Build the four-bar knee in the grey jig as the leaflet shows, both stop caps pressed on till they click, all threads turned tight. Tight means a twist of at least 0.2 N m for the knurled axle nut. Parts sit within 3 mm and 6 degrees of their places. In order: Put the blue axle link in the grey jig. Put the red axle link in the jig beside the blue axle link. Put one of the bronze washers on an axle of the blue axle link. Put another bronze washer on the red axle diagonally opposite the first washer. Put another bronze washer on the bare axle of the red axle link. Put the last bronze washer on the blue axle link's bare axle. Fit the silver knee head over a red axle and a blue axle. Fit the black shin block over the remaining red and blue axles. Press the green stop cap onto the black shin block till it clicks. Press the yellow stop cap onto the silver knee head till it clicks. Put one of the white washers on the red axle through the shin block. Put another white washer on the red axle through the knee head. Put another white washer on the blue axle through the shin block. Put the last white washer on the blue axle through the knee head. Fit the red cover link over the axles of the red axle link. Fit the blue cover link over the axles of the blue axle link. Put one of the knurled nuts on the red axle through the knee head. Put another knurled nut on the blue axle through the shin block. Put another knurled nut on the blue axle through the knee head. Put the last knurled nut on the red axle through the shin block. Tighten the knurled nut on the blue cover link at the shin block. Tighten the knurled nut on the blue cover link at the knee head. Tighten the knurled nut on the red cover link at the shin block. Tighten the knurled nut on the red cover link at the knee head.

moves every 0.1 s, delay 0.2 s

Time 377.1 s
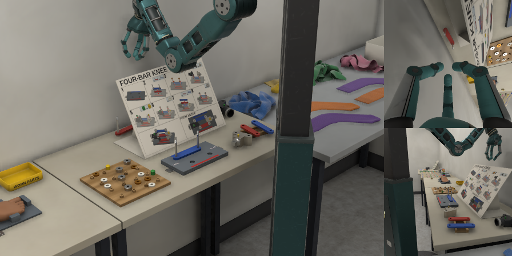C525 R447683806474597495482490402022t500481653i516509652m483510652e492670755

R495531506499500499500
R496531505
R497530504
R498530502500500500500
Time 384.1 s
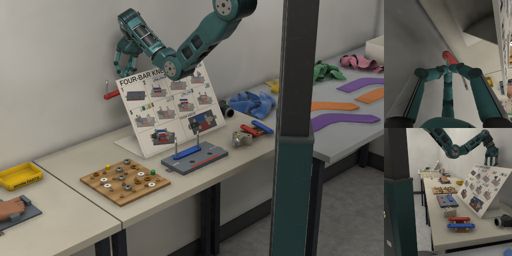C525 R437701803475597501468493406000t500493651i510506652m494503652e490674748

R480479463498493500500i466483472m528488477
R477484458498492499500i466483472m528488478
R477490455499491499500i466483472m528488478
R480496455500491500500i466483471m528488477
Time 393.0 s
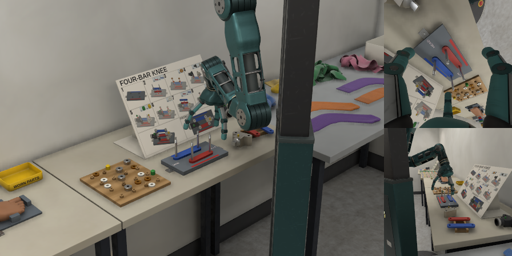C525 R515732748484598488463483409142t500422653i569540653m431540653e548691684

R463495490502495500500t500505500i491495500m510494500
R462497486502493499500t500505500i491495500m510494500
R462499483502491499500t500506500i491495500m510494500
R461500481502491499500t500507500i490494500m510494500
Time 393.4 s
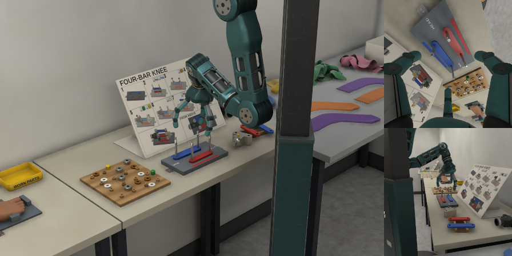C525 R501730746485598489466485407115t500433653i557533653m444532653e550694695

R462501481502491499500t500508500i490494500m510494500
R462501481502490499500t500508500i490494500m510494497
R463501481502489500500t500508500i490494495m510494492
R463501481502490500500t500508500i490494490m510494488
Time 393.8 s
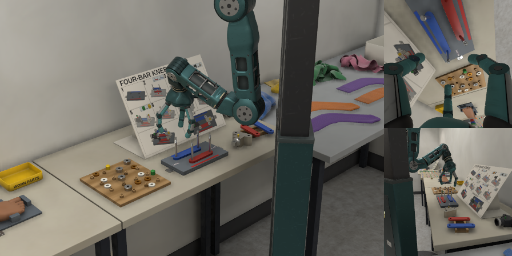C525 R485729739488599491478489403091t500441653i545526653m456525653e545696705

R463501481502490499500t500509500i490494486m511494487
R463501481502490499500t500512494i490494489m510494492
R462501481502492499500t500512489i490494493m508495496
R462501481502494499500t500511486i497498497m502499498
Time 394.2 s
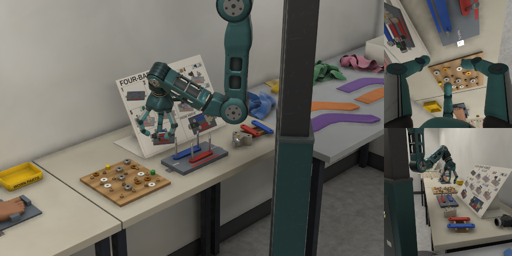C525 R469730731491599493493493401062t500452653i531518643m471517640e533697710

R463501481502496498500t500511490i497498499m502499499
R463501481501496498500t500509495i498499500
R463500482501496499500t500507498
R462500482501497499500t500496503i497498499m503498499
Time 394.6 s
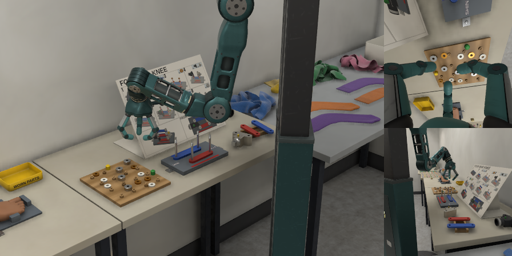C525 R453731723494600496502496400041t500468638i524514636m477513636e519695709

R463501481501501498500t500502500i489494494m511493494
R463503481501504498500t500499499i499500500m500500501
R463507483502508498500t500504497m498501501
R464513486502510499500t500503499i505503503m495503503
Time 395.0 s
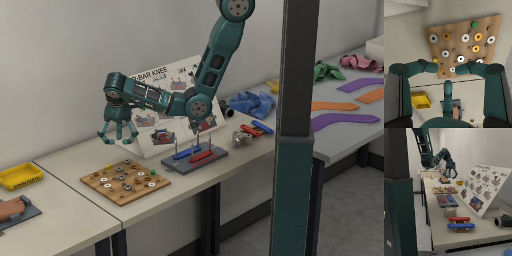C525 R437731715498600498505498400032t500471639i519511635m481511634e503691706

R472521493501507499500
R480529499
R488532504
R493530506
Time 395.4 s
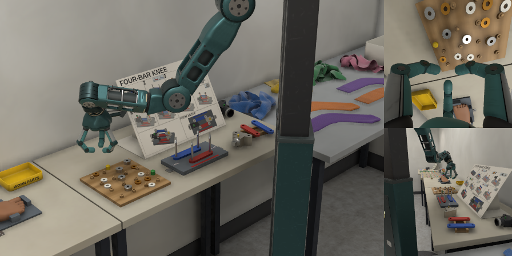C525 R422736709500600500494500400032t500475636i521512636m479512636e487682702

R497526505
R498520504
R499512502
hold
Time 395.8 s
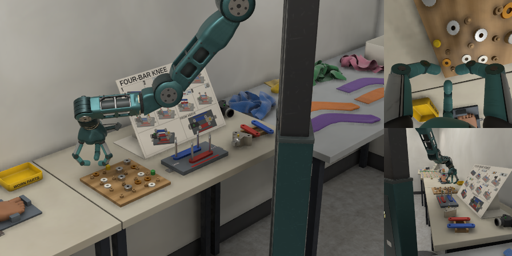C525 R419749711501600500494500400032t500475637i521512636m479512636e481678702

hold
hold
R500504500500501500500
R500509500
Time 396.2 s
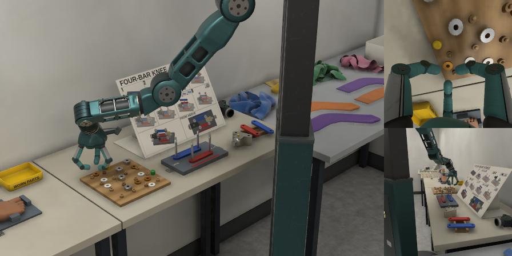C525 R418752711500600500494500400032t500475637i521512636m479512636e480678702

R500513500
R500514500
R500512500
R500509500
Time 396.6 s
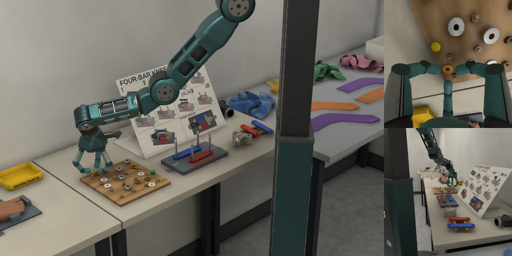C525 R418756711500600500493500400032t500475637i521512636m479512636e479676702

R500506500
R500504500
hold
hold
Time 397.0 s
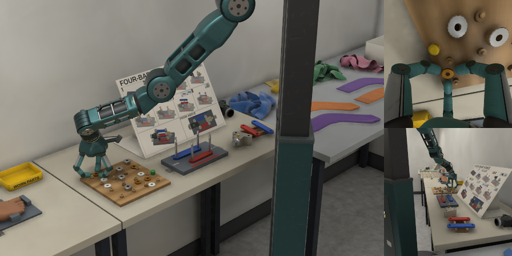C525 R418760711500600500493500400032t500475636i521512636m479512636e476674702

Rt500504500i498499500m502499500
Rt500506500i496498500m504498500
hold
Rt500504500i496498500m504498500
Rt500503500i496498500m504498500
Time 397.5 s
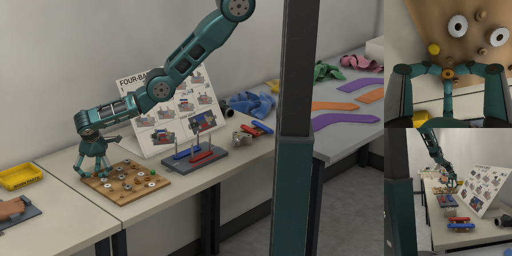C525 R418760711500600500493500400028t500479636i520512636m480511636e476674702

Rt500503500i496498500m504498500
Rt500503500i496498500m504498500
Rt500498500i500500501m501499500
Rt500500499i498499498m502499498
